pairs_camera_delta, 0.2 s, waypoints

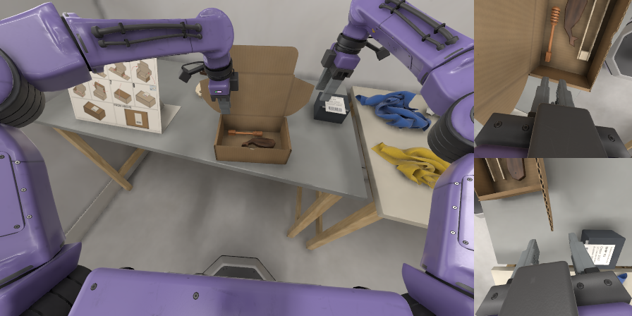R 281 -216 544, -9 59 80, 7 -80 59, 52. L -35 -160 530, 7 43 90, -6 90 -43, 16. Base. Head 4 53. Camera 498, 0 -60 -80

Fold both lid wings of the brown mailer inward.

R: position x=+1 y=+0 z=+0 rotation rx=+0.3 ry=+0.1 rz=+0.0 | L: position x=-69 y=-10 z=-11 rotation rx=-5.0 ry=+0.4 rz=-0.3 | base forward=+0 left=+0 turn_left=+0.0
